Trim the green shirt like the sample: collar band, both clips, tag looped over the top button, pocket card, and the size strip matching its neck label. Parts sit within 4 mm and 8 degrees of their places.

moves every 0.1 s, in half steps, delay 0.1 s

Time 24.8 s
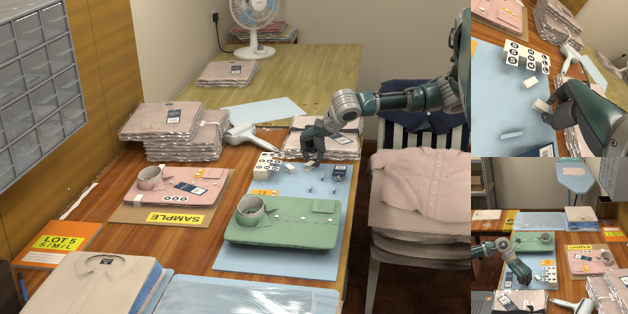C526 R543695640500600501428499569005t515533624i516561626m506544567r491540559l479539554e644647637

R480456472497492503500
R455454446493482506500m500500497
R433464416488472509500m500501498r499501499l500501499
R419478403486468510500
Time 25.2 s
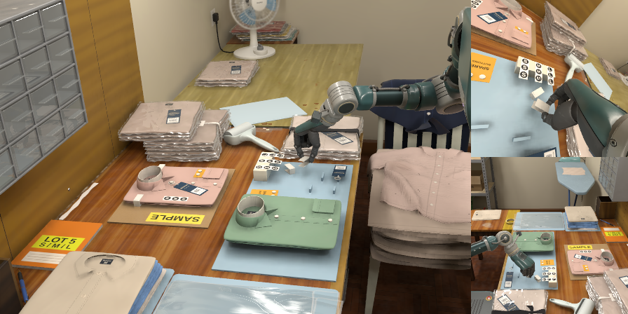C526 R536687632497600497421500562005t515533624i516561626m507544564r491541557l479540552e640647637

R416492400484468510500
R416504398484468510500m500500499r500501499l500501499
R418514401484468508500
R428518413485472506500e437512471
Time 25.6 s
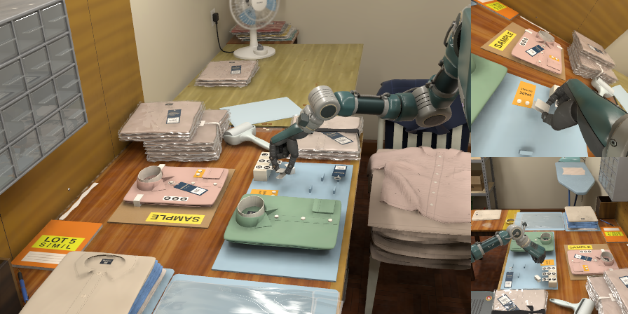C526 R517686611493599485409500541005t515533624i516561626m507545563r490542556l478541551e624653631

R443522430487476505500
R461524452491484504500
R475524469495490503500
R490514484
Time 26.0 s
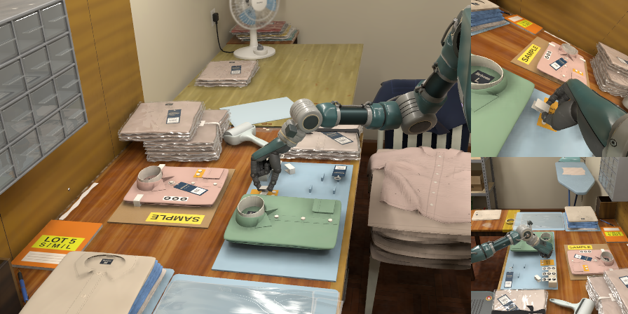C526 R505691597493597475404500526005t515533624i516561626m507545563r490542556l478542551e613656625

R498504494
hold
hold
R500500494498502501500
